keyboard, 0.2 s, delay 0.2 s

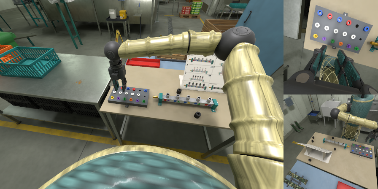R -134 467 486, 0 100 -1, 99 0 -15, 35. Base. Camera 618, 0 74 67, 100 0 0

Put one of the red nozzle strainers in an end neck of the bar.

> d22 f16 w37
